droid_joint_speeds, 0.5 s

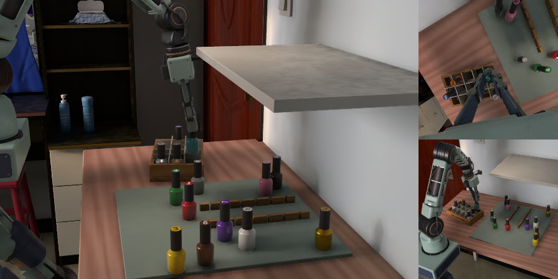R joints 17 24 30 108 -23 43 37, 530 52 160, 17 -4 -98, -19 -98 0, 20. Torso joints 319. Base. Camera 290 -1277 536, 20 93 -30, 98 -21 0

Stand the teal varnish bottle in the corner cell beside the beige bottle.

[0.01, 0.07, 0.01, 0.03, -0.09, -0.07, 0.08, 0.91, 0.001, 0.000, 0.000, 0.000]
